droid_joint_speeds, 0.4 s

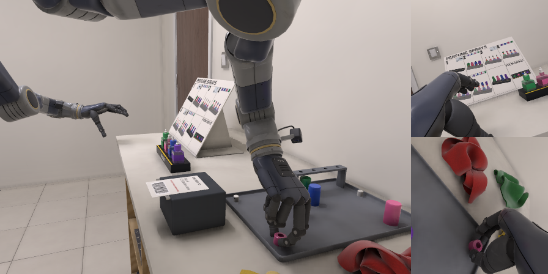R joints 94 81 -127 95 56 -89 139, 202 -527 862, -14 10 -98, -60 -80 0, 14, tips 16 34 124, 23 62 125, 6 62 125, -9 40 59, -21 40 53. L joints 16 43 25 35 65 -91 -84, 604 198 929, 16 -73 -66, -57 48 -66, 96, tips 15 12 123, 21 -106 124, 4 -106 125, -13 -107 122, -28 -104 102. Torso joints 655. Base. Camera -263 -584 1149, 89 39 -24, 41 -91 1

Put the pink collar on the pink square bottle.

[-0.15, 0.23, 0.18, 0.45, 0.10, -0.23, 0.04, 1.00, -0.003, -0.003, 0.000, 0.001, 0.004, 0.003, 0.000, 0.002, 0.001, -0.002, 0.003, -0.002, -0.001, 0.002, -0.003, 0.00, 0.00, 0.00, 0.01, 0.00, 0.00, 0.01, 0.00, 0.000, 0.000, 0.000, 0.000, 0.000, 0.000, 0.000, 0.000, 0.000, 0.000, 0.000, 0.000, 0.000, 0.000, 0.000, -0.005, 0.000, 0.000, 0.000]
